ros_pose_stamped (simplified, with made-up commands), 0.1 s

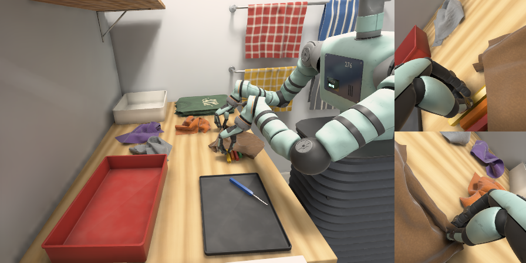R 460 -278 804, 0 6 -100, 100 -5 0, 0, tips 14 32 106, 18 44 106, 6 44 106. L 476 -46 808, 0 0 -100, -100 3 0, 2, tips 13 -33 104, 18 -47 105, 3 -47 105. Base. Camera 619 715 1258, -4 -90 -43, -100 6 -5
right_pose: {position: {x: 0.4599, y: -0.2782, z: 0.8042}, orientation: {x: -0.723, y: -0.690, z: -0.022, w: 0.019}}
right_gripper: {position: 0.0000}
right_thumb: {thumb_x: 0.0136, thumb_y: 0.0317, thumb_z: 0.1056}
right_index: {index_x: 0.0179, index_y: 0.0436, index_z: 0.1059}
right_middle: {middle_x: 0.0062, middle_y: 0.0438, middle_z: 0.1058}
left_pose: {position: {x: 0.4758, y: -0.0459, z: 0.8077}, orientation: {x: 0.697, y: -0.718, z: -0.001, w: 0.000}}
left_gripper: {position: 0.0016}
left_thumb: {thumb_x: 0.0129, thumb_y: -0.0330, thumb_z: 0.1038}
left_index: {index_x: 0.0177, index_y: -0.0469, index_z: 0.1047}
left_middle: {middle_x: 0.0033, middle_y: -0.0474, middle_z: 0.1048}
base: {forward: 0.0000, left: 0.0000, turn_left: 0.000}

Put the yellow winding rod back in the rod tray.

right_pose: {position: {x: 0.4599, y: -0.2782, z: 0.8043}, orientation: {x: -0.723, y: -0.690, z: -0.022, w: 0.019}}
right_thumb: {thumb_x: 0.0174, thumb_y: 0.0673, thumb_z: 0.0867}
right_index: {index_x: 0.0154, index_y: 0.0205, index_z: 0.0938}
right_middle: {middle_x: 0.0040, middle_y: 0.0318, middle_z: 0.0988}
left_pose: {position: {x: 0.4758, y: -0.0473, z: 0.8070}, orientation: {x: 0.696, y: -0.718, z: -0.001, w: 0.000}}
left_gripper: {position: 0.0000}
left_thumb: {thumb_x: 0.0139, thumb_y: -0.0420, thumb_z: 0.1008}
left_index: {index_x: 0.0168, index_y: -0.0419, index_z: 0.1027}
left_middle: {middle_x: 0.0033, middle_y: -0.0444, middle_z: 0.1038}
base: {forward: 0.0001, left: 0.0001, turn_left: 0.000}
